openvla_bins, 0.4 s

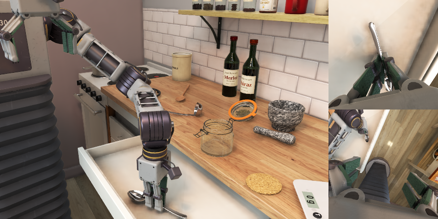R -263 -116 612, 0 93 36, -75 24 -62, 112. L -24 254 784, 0 93 37, -47 32 -82, 7. Camera 1421, 0 -93 -36

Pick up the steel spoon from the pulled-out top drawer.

128 128 128 128 128 128 255 125 105 159 128 208 159 0
